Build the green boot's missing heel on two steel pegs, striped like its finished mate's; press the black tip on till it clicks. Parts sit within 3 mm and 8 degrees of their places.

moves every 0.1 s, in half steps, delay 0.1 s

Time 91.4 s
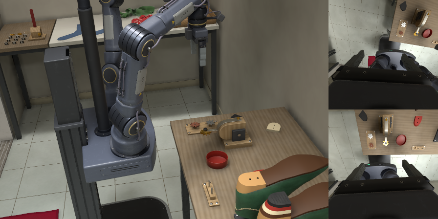C530 R522652604500600500521500402110e470609547 L502634671500600500521500402110e434609690

B504501517
B504500516
B503500516
B503500516
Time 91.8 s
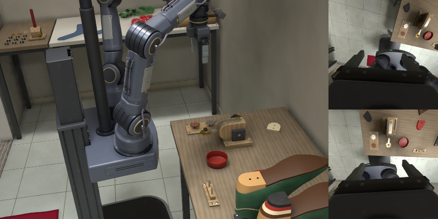C530 R524652610500600500526500403110e475609550 L500634675500600500526500403110e432609691

B503501515
B503501514
B503500512
B502500511
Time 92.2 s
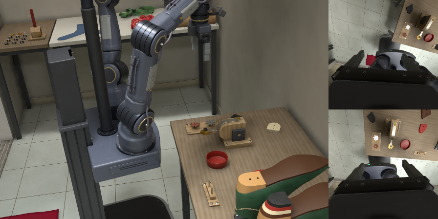C530 R525652615500600500531500405110e479609553 L499634679500600500530500405110e429609692

B502500510
B502500509
B502500508
B501500506
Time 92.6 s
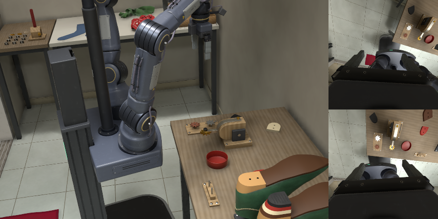C530 R526652618500600500533500406110e482609554 L498634681500600500533500406110e428609692

B501500505
hold
B500500502
hold
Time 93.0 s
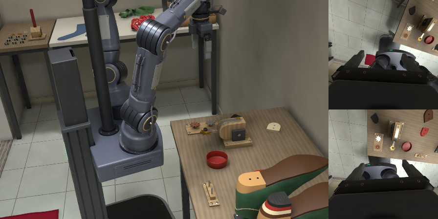C530 R526652619500600500534500406110e483609555 L497634682500600500534500406110e427609692

hold
hold
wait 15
R498516474500502500460
R498534447500504500460
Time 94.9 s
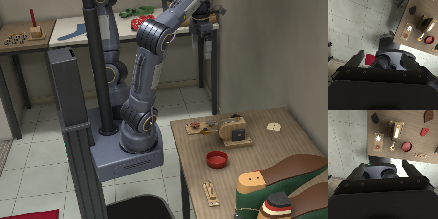C530 R526652619500600500535500406110e483609555 L497634682500600500535500406110e427609692

R497548428500504500460
R498556416500504500500
R499558413500506500500
R498560411500506500460
